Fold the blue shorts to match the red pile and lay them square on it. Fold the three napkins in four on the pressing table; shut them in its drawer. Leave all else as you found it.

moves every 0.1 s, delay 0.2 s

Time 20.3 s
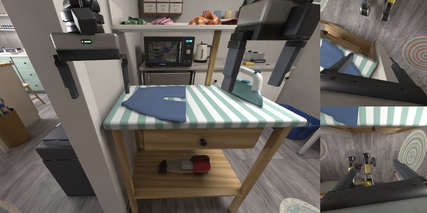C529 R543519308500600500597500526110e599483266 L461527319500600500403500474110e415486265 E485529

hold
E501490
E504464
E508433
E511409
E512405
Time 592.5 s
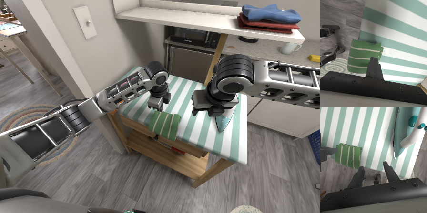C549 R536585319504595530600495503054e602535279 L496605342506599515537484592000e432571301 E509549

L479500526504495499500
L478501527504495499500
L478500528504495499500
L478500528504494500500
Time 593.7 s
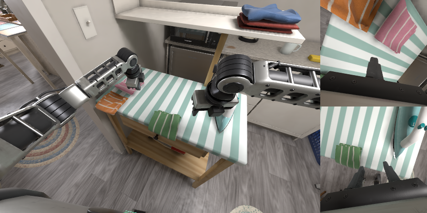C549 R536585319504595530600495503054e602535279 L467605379504595532514468594000e422564304 E509549

L481501526504495500500
L482502525504496500500
L483505524503497499500
L485510523502498499500
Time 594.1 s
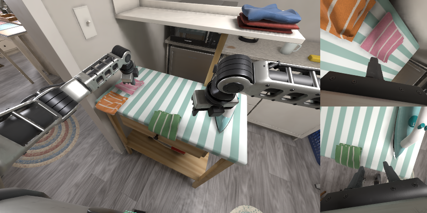C549 R536585319504595530600495503054e602535279 L458605391502593537506463593000e424560306 E509549

L487516521501499500500
L489520518
L492518513
L495513509
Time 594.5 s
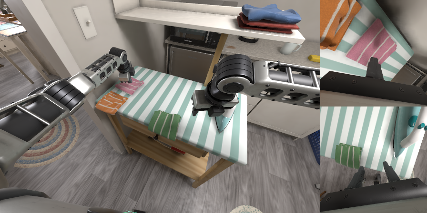C549 R536585319504595530600495503054e602535279 L451611400502592539503461592000e430556309 E509549

L498506505
hold
hold
L499501500
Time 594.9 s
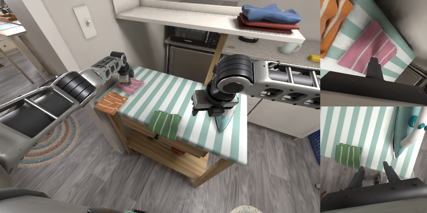C549 R536585319504595530600495503054e602535279 L450615404502592539503461592000e439552312 E509549

L499503500
L500503500
L501503500
L500504499
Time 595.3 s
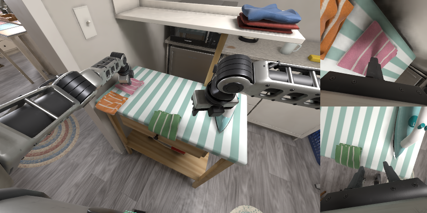C549 R536585319504595530600495503054e602535279 L449616404501592539503461592000e439552312 E509549

L500504499
L499504500
L500504500
L500504500500499500500
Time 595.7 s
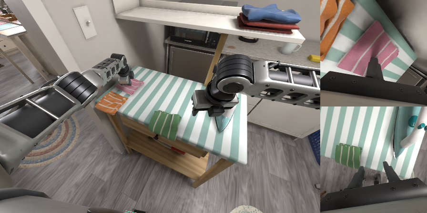C549 R536585319504595530600495503054e602535279 L449618404501592539503461592000e440552312 E509549

L500504499
L500504500
L499504500
L500505499
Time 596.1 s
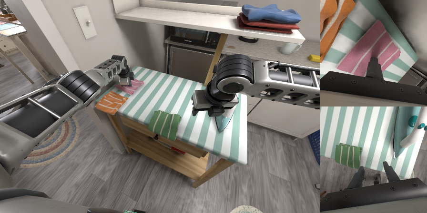C549 R536585319504595530600495503054e602535279 L449620403501592539502461592000e442551312 E509549

Le498503498
L500501500
hold
L500501500500500500500
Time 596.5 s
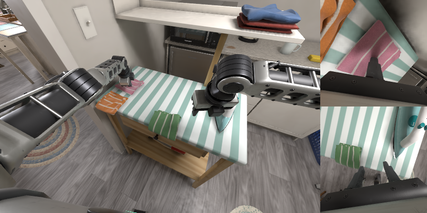C549 R536585319504595530600495503054e602535279 L449619404501592539502461592000e444550313 E509549

hold
hold
hold
L500502499
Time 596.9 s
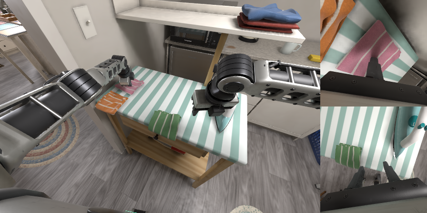C549 R536584319504595530600495503054e602535279 L449619404501592539502461592000e443550313 E509549

L500503499e499503499
L501503499e500502497
L502503497
L505503496
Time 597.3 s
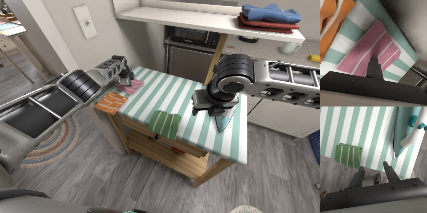C549 R536585319504595530600495503054e602535279 L450619404501592539502461592000e443551313 E509549

L508503494
L511503492499499500500
L513503491500498500500
L515503491500498500500
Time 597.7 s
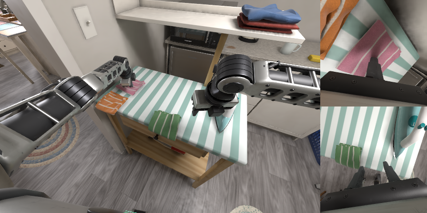C549 R536585319504595530600495503054e602535279 L452620402501592540502460592000e439555311 E509549

L516503490
L516503490499499500500
L515503490
L516503490499498500500
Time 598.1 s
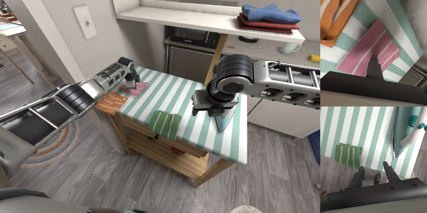C549 R536585319504595530600495503054e602535279 L458620398500592540500460592000e436559309 E509549

L515503490
L515503490
L514503491500499500500
L514503491500498500500
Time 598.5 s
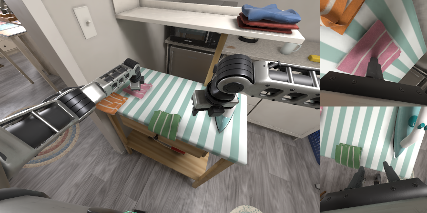C549 R536585319504595530600495503054e602535279 L465620394498592540498460592000e436562307 E509549

L514503490499498499500
L514503490
L514503491499499500500
L515503491499498500500
